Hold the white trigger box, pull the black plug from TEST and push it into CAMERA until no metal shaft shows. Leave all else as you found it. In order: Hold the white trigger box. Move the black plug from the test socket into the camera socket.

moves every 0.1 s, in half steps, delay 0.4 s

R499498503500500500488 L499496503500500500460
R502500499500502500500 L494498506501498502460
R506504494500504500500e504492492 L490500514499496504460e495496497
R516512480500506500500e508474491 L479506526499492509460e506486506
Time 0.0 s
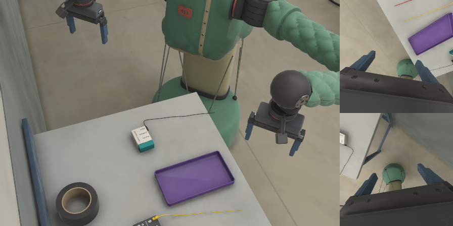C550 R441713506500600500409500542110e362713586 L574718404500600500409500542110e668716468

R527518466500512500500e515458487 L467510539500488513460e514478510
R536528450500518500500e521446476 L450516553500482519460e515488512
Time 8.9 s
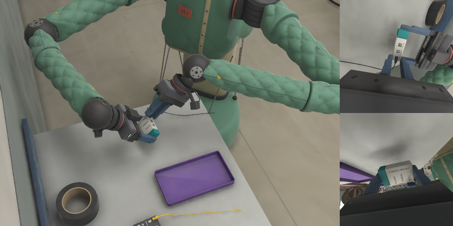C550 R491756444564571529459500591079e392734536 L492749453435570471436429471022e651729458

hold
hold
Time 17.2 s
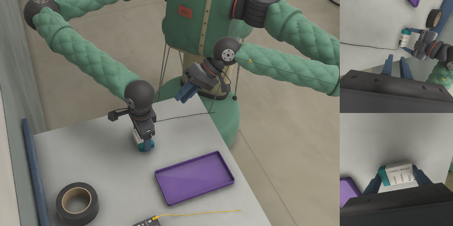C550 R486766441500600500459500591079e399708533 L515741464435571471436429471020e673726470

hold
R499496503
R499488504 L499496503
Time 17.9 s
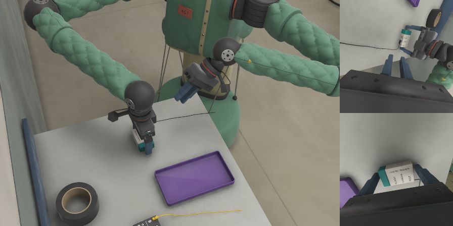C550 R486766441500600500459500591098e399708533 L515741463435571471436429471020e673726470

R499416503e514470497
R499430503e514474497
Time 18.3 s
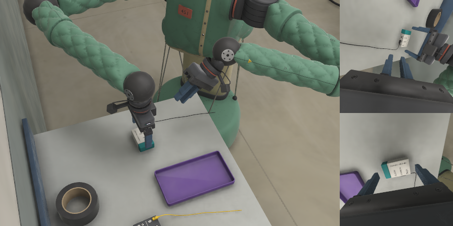C550 R486755441500600500459500591098e400703534 L515741463435571471436429471020e673726470

R499486503
hold
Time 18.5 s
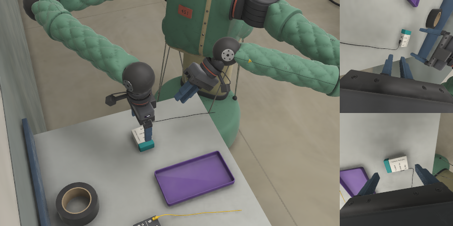C550 R485746441500600500459500591098e400699535 L515741464435571471436429471020e673726470

R499496503
hold
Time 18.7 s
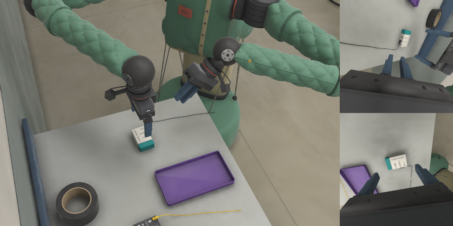C550 R486742441500600500459500591098e401696535 L515741464435571471436429471020e673726470

hold
hold
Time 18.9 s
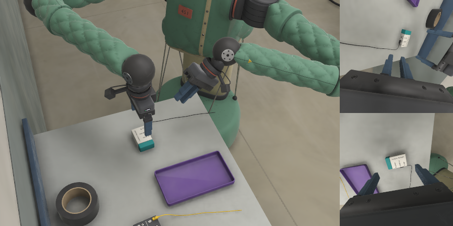C550 R486741441500600500459500591098e401695535 L515741463435571471436429471020e673726470

hold
hold
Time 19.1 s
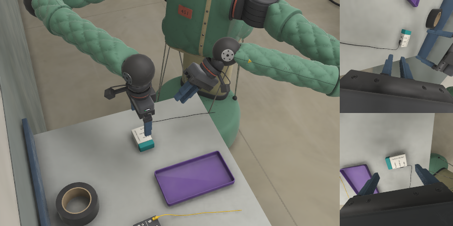C550 R486741441500600500459500591098e401695535 L515741463435571471436429471020e673726470

hold
hold
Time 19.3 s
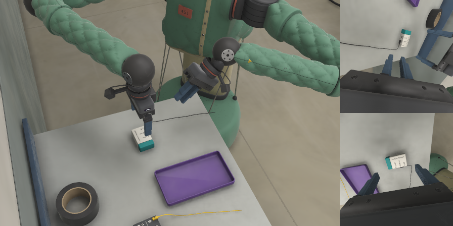C550 R486741441500600500459500591098e401695535 L515741463435571471436429471020e673726470

hold
hold
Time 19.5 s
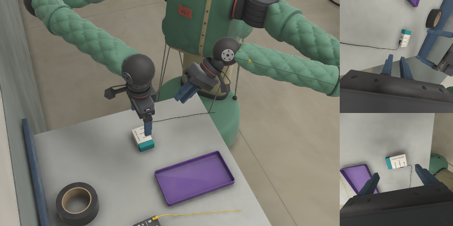C550 R486741441500600500459500591098e401695535 L515741463435571471436429471020e673726470

done
